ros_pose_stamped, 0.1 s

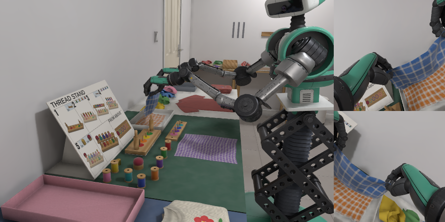R 697 -127 190, 49 11 -86, 86 12 50, 0, tips 16 43 122, 21 56 125, 4 56 124, -13 52 122, -28 54 109. L 695 72 183, 50 -11 -86, -85 10 -51, 0, tips 16 -44 122, 21 -58 125, 4 -59 124, -12 -55 122, -27 -57 110. Base. Camera 331 1307 496, 21 -93 -30, -97 -22 1
right_pose: {position: {x: 0.6971, y: -0.1269, z: 0.1900}, orientation: {x: 0.630, y: 0.732, z: 0.210, w: 0.156}}
right_gripper: {position: 0.0000}
right_thumb: {thumb_x: 0.0159, thumb_y: 0.0427, thumb_z: 0.1220}
right_index: {index_x: 0.0207, index_y: 0.0560, index_z: 0.1246}
right_middle: {middle_x: 0.0035, middle_y: 0.0562, middle_z: 0.1239}
right_ring: {ring_x: -0.0125, ring_y: 0.0524, ring_z: 0.1216}
right_little: {little_x: -0.0277, little_y: 0.0543, little_z: 0.1094}
left_pose: {position: {x: 0.6955, y: 0.0716, z: 0.1834}, orientation: {x: -0.635, y: 0.725, z: -0.215, w: 0.159}}
left_gripper: {position: 0.0000}
left_thumb: {thumb_x: 0.0158, thumb_y: -0.0439, thumb_z: 0.1217}
left_index: {index_x: 0.0205, index_y: -0.0578, index_z: 0.1249}
left_middle: {middle_x: 0.0040, middle_y: -0.0591, middle_z: 0.1239}
left_ring: {ring_x: -0.0123, ring_y: -0.0552, ring_z: 0.1216}
left_little: {little_x: -0.0272, little_y: -0.0566, little_z: 0.1096}
base: {forward: 0.0000, left: 0.0000, turn_left: 0.000}

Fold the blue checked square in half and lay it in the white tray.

right_pose: {position: {x: 0.7181, y: -0.1263, z: 0.1899}, orientation: {x: 0.626, y: 0.727, z: 0.226, w: 0.169}}
right_gripper: {position: 0.0002}
right_thumb: {thumb_x: 0.0170, thumb_y: 0.0528, thumb_z: 0.1180}
right_index: {index_x: 0.0203, index_y: 0.0492, index_z: 0.1222}
right_middle: {middle_x: 0.0038, middle_y: 0.0541, middle_z: 0.1231}
left_pose: {position: {x: 0.7165, y: 0.0719, z: 0.1833}, orientation: {x: -0.631, y: 0.720, z: -0.232, w: 0.172}}
left_thumb: {thumb_x: 0.0170, thumb_y: -0.0525, thumb_z: 0.1186}
left_index: {index_x: 0.0207, index_y: -0.0504, index_z: 0.1225}
left_middle: {middle_x: 0.0042, middle_y: -0.0578, middle_z: 0.1237}
left_ring: {ring_x: -0.0123, ring_y: -0.0551, ring_z: 0.1216}
left_little: {little_x: -0.0270, little_y: -0.0566, little_z: 0.1096}
base: {forward: 0.0000, left: -0.0003, turn_left: 0.000}
